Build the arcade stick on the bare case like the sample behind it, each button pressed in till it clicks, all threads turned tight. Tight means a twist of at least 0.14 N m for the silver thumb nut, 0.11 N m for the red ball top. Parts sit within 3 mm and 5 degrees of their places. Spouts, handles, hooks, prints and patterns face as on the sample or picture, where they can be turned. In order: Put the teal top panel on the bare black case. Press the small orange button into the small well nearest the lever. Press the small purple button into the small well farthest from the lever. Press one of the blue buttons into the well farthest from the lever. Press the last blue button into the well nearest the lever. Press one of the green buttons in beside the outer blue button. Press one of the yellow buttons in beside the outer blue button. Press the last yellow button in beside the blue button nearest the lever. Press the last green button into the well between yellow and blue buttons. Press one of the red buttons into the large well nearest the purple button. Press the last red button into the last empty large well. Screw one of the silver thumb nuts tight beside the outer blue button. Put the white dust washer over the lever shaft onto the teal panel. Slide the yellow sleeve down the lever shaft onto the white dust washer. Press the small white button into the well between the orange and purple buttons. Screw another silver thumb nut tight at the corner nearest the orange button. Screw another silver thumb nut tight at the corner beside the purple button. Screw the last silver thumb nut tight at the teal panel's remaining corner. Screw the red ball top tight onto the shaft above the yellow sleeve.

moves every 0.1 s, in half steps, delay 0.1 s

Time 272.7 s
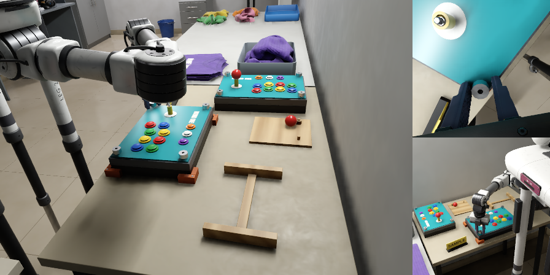C532 R448607475500600500419500442028e476550389

R501500501500482500500
R501500501500440500500e500500500
R500498500499404501500
R500500500499390501500
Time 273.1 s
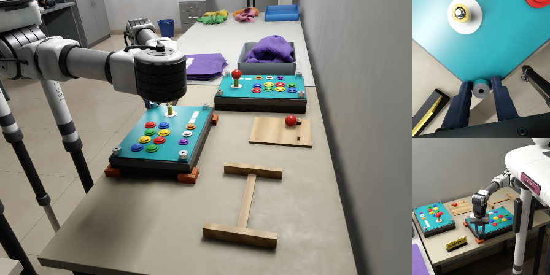C532 R448606475500600500439500421028e476550389

R500500500500390500500
R500500500500390500500e500494500
R500500500499388501500
R500500500499388501500
